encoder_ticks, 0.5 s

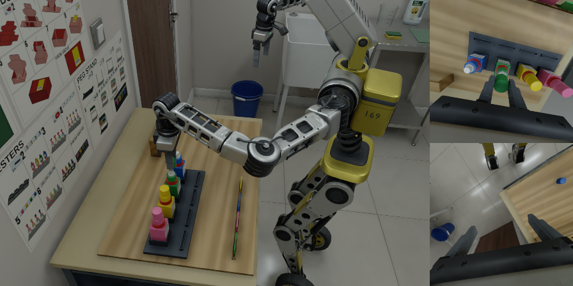R joints 132 32 -109 103 -55 87 -115, 389 -109 295, 0 0 -100, 0 100 0, 110. L joints 81 68 -66 75 83 -104 24, 459 484 181, 0 0 -100, -31 95 0, 28. Torso joints 440. Base. Camera 19 1125 899, 32 -70 -64, -90 -43 2
3548,2408,807,3222,1422,3043,736,110,2972,2819,1295,2898,2989,860,2317,28,440,0,0,2048

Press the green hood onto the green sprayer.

3549,2408,807,3221,1422,3043,736,110,2966,2817,1293,2889,2983,870,2308,15,440,0,0,2048
